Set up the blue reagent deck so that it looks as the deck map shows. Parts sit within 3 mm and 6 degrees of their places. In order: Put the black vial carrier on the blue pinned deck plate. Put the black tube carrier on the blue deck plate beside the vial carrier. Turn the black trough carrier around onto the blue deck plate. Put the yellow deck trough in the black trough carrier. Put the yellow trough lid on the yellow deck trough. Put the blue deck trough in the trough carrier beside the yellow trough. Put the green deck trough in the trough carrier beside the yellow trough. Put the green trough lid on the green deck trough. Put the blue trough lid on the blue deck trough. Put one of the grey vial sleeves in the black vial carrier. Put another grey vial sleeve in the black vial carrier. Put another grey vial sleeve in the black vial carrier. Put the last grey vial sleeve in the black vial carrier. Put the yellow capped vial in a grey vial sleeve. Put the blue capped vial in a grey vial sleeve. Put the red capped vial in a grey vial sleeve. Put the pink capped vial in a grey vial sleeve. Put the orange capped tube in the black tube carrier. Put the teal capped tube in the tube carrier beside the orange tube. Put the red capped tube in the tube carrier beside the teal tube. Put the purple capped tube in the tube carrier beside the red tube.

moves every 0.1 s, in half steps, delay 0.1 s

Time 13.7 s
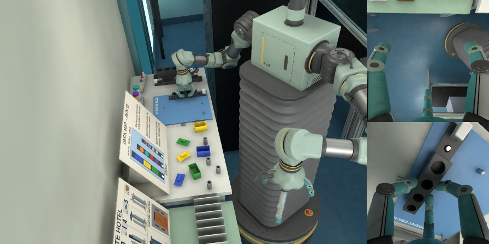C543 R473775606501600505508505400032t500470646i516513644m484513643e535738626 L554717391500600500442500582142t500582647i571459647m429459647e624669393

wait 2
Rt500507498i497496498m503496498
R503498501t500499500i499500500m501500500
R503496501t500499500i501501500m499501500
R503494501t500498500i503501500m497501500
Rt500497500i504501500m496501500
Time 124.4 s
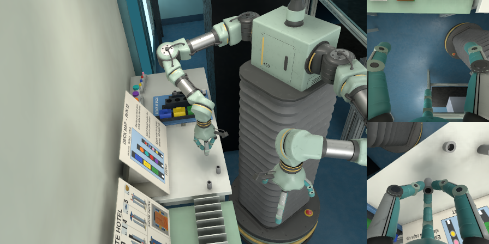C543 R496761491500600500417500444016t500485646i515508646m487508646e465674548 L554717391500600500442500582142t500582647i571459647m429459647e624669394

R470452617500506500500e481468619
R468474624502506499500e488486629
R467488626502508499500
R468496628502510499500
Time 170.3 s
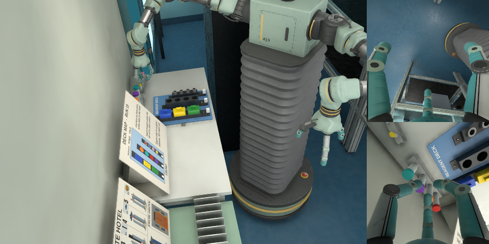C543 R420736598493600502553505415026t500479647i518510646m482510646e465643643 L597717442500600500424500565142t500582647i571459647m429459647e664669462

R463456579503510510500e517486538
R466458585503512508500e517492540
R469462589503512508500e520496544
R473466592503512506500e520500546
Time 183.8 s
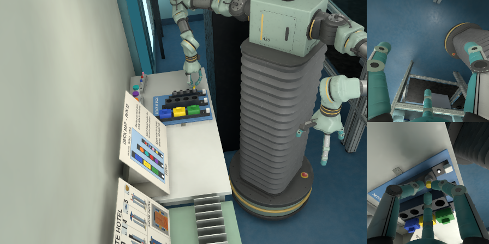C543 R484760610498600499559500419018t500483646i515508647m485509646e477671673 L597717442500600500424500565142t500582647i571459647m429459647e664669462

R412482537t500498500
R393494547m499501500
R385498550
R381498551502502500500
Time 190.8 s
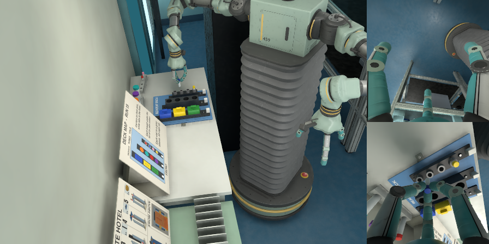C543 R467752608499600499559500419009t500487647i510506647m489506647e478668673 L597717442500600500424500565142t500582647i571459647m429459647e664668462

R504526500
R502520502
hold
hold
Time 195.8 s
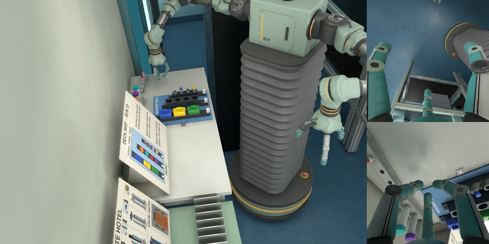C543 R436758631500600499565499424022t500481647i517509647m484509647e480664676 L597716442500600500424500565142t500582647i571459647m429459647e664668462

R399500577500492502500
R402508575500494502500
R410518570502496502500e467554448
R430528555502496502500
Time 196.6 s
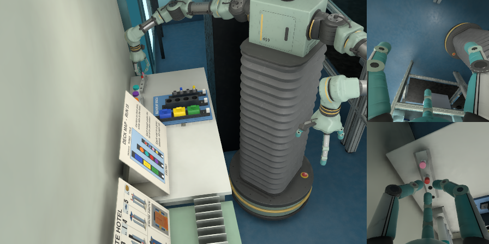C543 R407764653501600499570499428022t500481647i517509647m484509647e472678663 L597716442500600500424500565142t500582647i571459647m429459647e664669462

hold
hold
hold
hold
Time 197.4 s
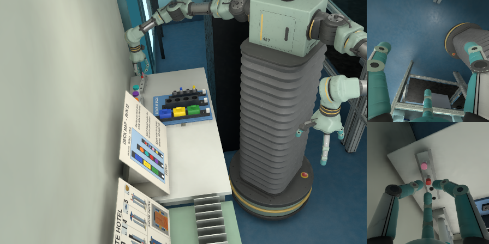C543 R407764653500600500570500428022t500481647i517509647m484509647e472678663 L597716442500600500424500565142t500582647i571459647m429459647e664669462

hold
R504504501500498500500
R504512501
R506524501
R504532501
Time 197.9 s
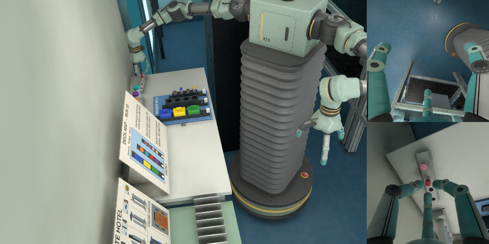C543 R407765653500600500570500429022t500481647i517509647m484509647e472679663 L597716442500600500424500565142t500582647i571459647m429459647e664669462

R504530501
R502522500
R502510500
hold
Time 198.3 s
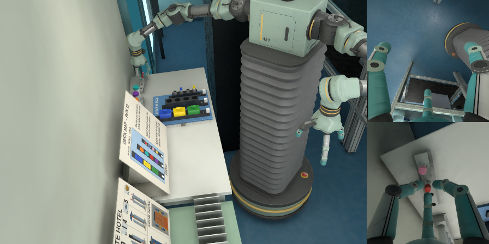C543 R407771653500600500570500429022t500481647i517509647m484509647e471682661 L597716442500600500424500565142t500582647i571459647m429459647e664669462

R504498501
hold
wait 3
Rt500505500i495497500m505497500
hold
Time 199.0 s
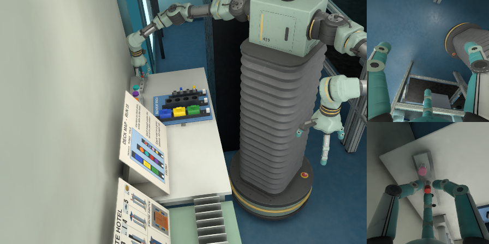C543 R408771653500600500570500429022t500481647i517509647m484509647e471683660 L597716442500600500424500565142t500582647i571459647m429459647e664669462

Rt500506500i495497500m505497500
Rt500505500i495497500m506497500
Rt500501500i495497500m503498500
Rt500503498i495497497m505497497
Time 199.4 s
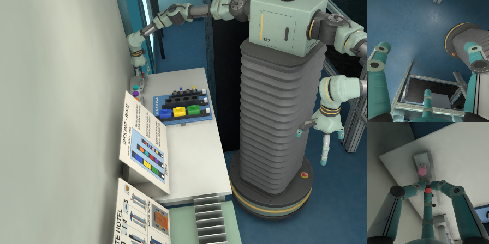C543 R407771653500600500570500429011t500487647i512507647m488507648e471683660 L597716442500600500424500565142t500582647i571459647m429459647e664669462

Rt500506496i492496494m508495494
Ri493496495
R502490502
R502476500
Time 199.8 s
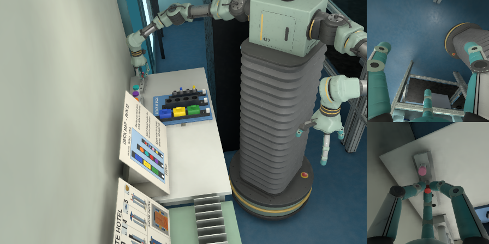C543 R407771653500600500570500429009t500487646i511506646m489506647e471683660 L597716442500600500424500565142t500582647i571459647m429459647e664669462

R504450500t500505498
R506422497
R517406490500496500500
R533410474500492500500
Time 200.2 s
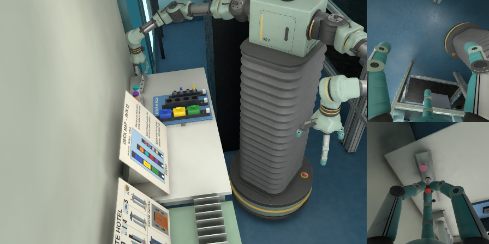C543 R408765653500600500570500429009t500487646i511506646m489506647e472678663 L597716442500600500424500565142t500582647i571459647m429459647e664669462

R555434455500486500500
R575462436500480500500
R589482423500474498500
R596492416498472498500
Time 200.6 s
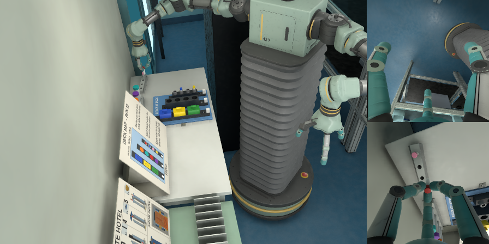C543 R415752646499600501575501434009t500487646i511506646m489506646e477669672 L597716442500600500424500565142t500582647i571459647m429459647e664669462

R598496415498470498500
R598498415498470498500
R598498415500470498500
R596498416500470498500
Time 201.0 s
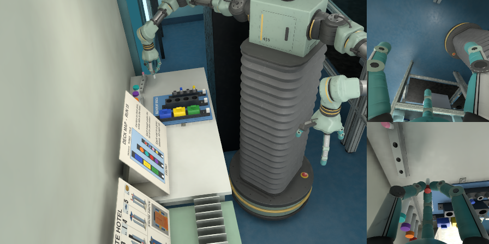C543 R432752631500600500586500449009t500487646i511506646m489506646e479665676 L597716442500600500424500565142t500582647i571459647m429459647e664669462

R597498418500470500500
R597498418500472500500
R587496425500476500500
R573498437500480498500
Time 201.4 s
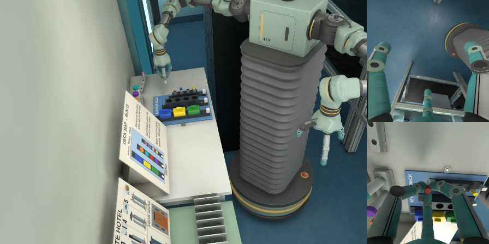C543 R448752616499600501594501465009t500487646i511506646m489506646e478666674 L597716442500600500424500565142t500582647i571459647m429459647e664669462

R549500458498486498500
R528506478
R511514495
R506526499
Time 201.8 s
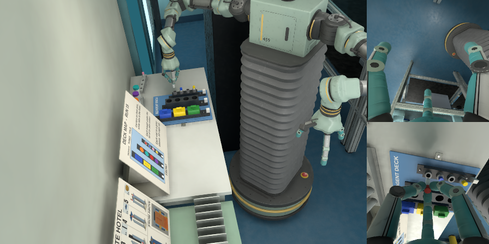C543 R458752607500600500597500475009t500487647i511506646m489506646e476670671 L597717442500600500424500565142t500582647i571459647m429459647e664669462

R502526500t500506497m507496497
hold
hold
hold
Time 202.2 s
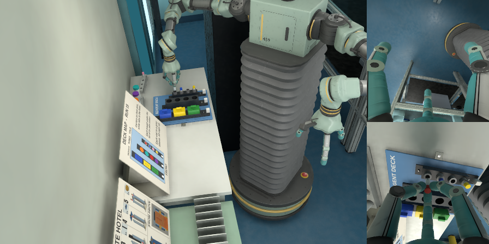C543 R459756606500600500597500475009t500487646i511506646m489506647e476672670 L597716442500600500424500565142t500582647i571459647m429459647e664669462

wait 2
R502498504
hold
R502498504
hold
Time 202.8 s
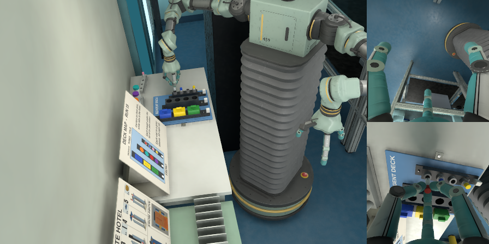C543 R459756607500600500597500475009t500487646i511506646m489506647e476671670 L597716442500600500424500565142t500582647i571459647m429459647e664669462

hold
R500498502
R500500504
R500504504
R500508504
R500510502
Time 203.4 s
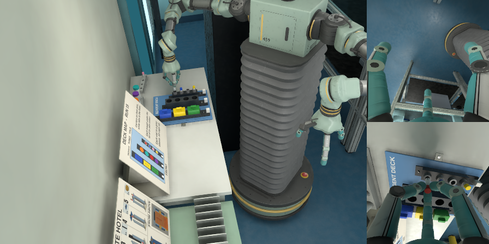C543 R458757607500600500597500475009t500487646i511506646m489506647e476671670 L597717442500600500424500565142t500582647i571459647m429459647e664669462

R502510502
R502510500
R502510502
R502512502
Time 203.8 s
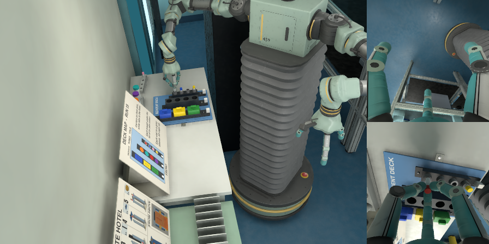C543 R458759607500600500597500475009t500488646i511506646m489506647e476672670 L597716442500600500424500565142t500582647i571459647m429459647e664669462

R502496502
Rt500505498i495496497
R500494504
Rm509495495
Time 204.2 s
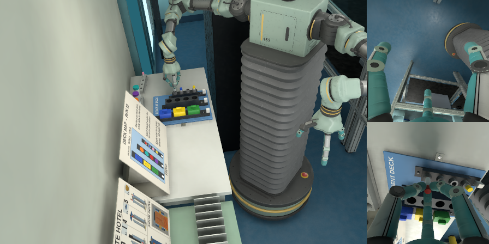C543 R459759607500600500597500475009t500488646i511506646m488506647e475672670 L597717442500600500424500565142t500582647i571459647m429459647e664669462

hold
hold
R502494502
R502490500
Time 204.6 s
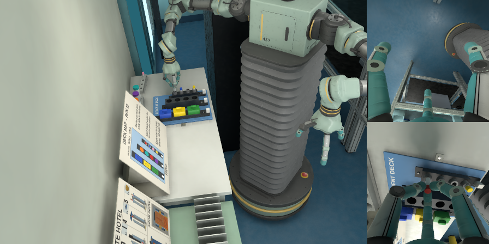C543 R458759607500600500597500475009t500487646i511506646m489506647e476672670 L597716442500600500424500565142t500582647i571459647m429459647e664669462

R500484500
R502482500
R502484502
R502486502
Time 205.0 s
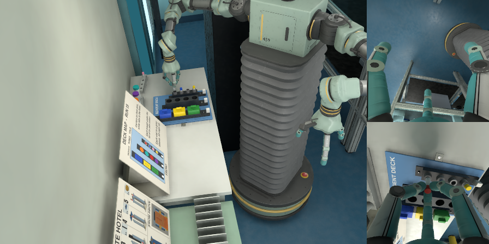C543 R458757607500600500597500475009t500487646i511506646m489506647e476671670 L597716442500600500424500565142t500582647i571459647m429459647e664669462

hold
hold
hold
R502498500498500500500
R502502500496500499500
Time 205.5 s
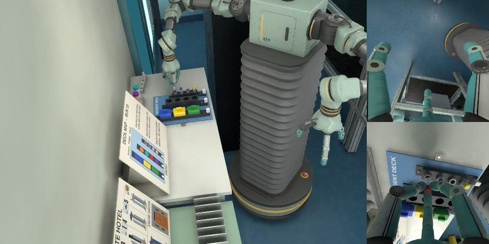C543 R458756607500600500597500475009t500487646i511506646m489506647e476671671 L597716442500600500424500565142t500582647i571459647m429459647e664669462

R502504502494500499500
R502506502494500499500
R502506502494500499500
R502508500
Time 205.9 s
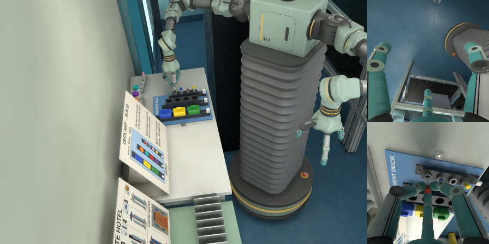C543 R458757607501600496597498475009t500487646i511506646m489506647e476670671 L597716442500600500424500565142t500582647i571459647m429459647e664669462

R502510502
R502512502
R502512502
R502510500
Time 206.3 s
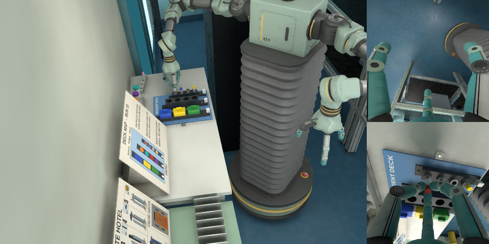C543 R458759607502600495597497475009t500487646i511506646m489506647e476671671 L597717442500600500424500565142t500582647i571459647m429459647e664669462

R502510500
R502510500
R502512502
R502510502
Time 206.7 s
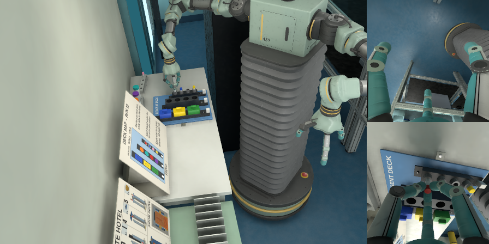C543 R458761607502600495597497475009t500487646i511506646m489506647e476672671 L597716442500600500424500565142t500582647i571459647m429459647e664669462

R502510502
R502510502
R502512502
R500512502
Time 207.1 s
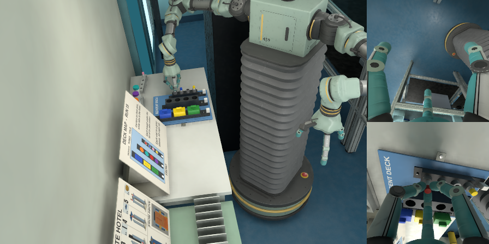C543 R459764607502600495597497475009t500487646i511506646m489506647e476673670 L597716442500600500424500565142t500582647i571459647m429459647e664669462

R500510502
R502510502
R502510500
hold
